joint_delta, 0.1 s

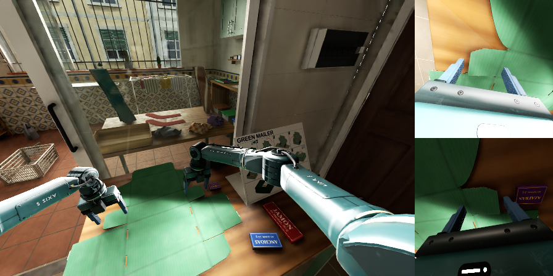R joints 71 23 -87 55 83 -74 31, 584 -167 35, 1 10 -100, 1 -100 -10, 85. L joints 75 25 -94 56 -91 71 -147, 579 178 35, -1 -10 -99, 2 -99 10, 85. Torso joints 409. Base. Camera 113 -33 582, 81 -33 -50, -37 -93 0

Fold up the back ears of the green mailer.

R474506528482529530457500 L474505527475534473481500 B500500500
